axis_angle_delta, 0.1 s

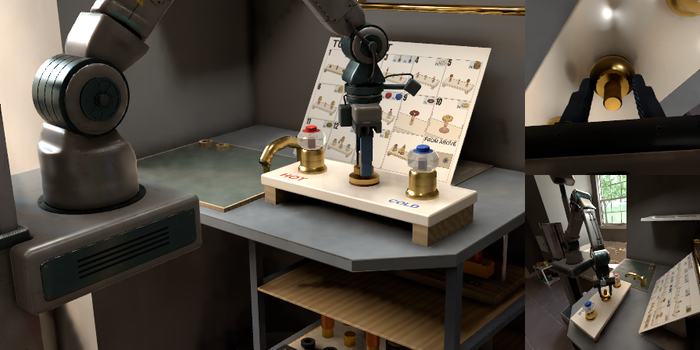R 532 -175 93, 0 0 -100, -72 -69 0, 45. Base. Camera -558 -961 496, 69 66 -30, 68 -73 -4

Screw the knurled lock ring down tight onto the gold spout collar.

position: 0.0 0.0 0.0; rotation: 0.00 0.00 1.00 29.3
base: 0.0 0.0 0.0
